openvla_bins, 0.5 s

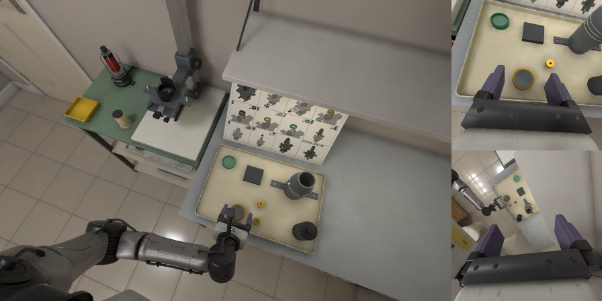R 144 -238 222, -11 30 95, 61 -73 30, 94. L 37 213 698, 27 -46 85, 94 31 -13, 74. Base. Head 24 66. Camera 817, 0 -41 -91

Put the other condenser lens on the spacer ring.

128 128 128 128 128 128 255 132 124 147 128 128 128 191 128 128 128 128 128
